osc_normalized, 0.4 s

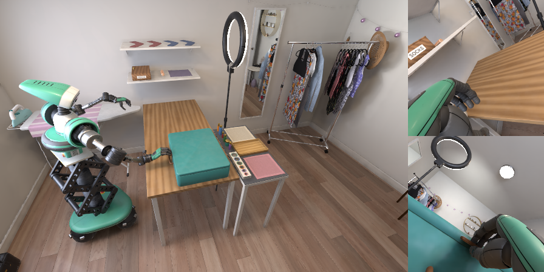R 472 -522 893, 75 -52 -42, 34 -24 91, 3, tips 16 49 123, 21 66 125, 4 67 125, -13 66 122, -28 64 109. L 568 149 1047, 31 -2 -95, -95 3 -31, 44, tips 15 -17 124, 21 -76 125, 4 -77 125, -13 -77 121, -27 -79 109. Base. Camera -277 -1449 1895, 65 50 -58, 62 -78 2

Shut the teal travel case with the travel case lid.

[-0.008, 0.012, 0.066, -0.031, -0.035, 0.004, 1.00, 0.000, 0.000, 0.000, 0.000, 0.000, 0.000, 0.000, 0.000, 0.000, 0.000, 0.000, 0.000, 0.000, 0.000, 0.000, 0.000, 0.000, 0.000, 0.000, 0.000, 0.000, 0.07, 0.000, 0.000, 0.000, 0.000, 0.000, 0.000, 0.000, 0.000, 0.000, 0.000, 0.000, 0.000, 0.000, 0.000, 0.000, 0.000, 0.000, 0.000]
